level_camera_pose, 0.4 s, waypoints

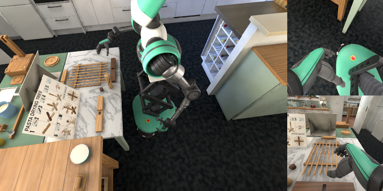R -383 777 930, -18 82 -54, -98 -9 18, 68, tips 15 6 125, 21 88 126, 4 89 125, -12 89 122, -27 91 109. L 115 1199 438, -7 72 69, 36 -62 69, 96, tips 15 12 123, 21 -106 124, 4 -106 125, -13 -107 122, -28 -104 102. Base. Camera 1718, -3 85 53, 100 3 0
R404694482482582446402491518068t500500500i500500500m500500500r500500500l500500500 L529800360493572569536438569096t500500500i500500500m500500500r500500500l500500500 B500500500

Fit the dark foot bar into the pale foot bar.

R414705483503591458400500492068r500501500l500500501
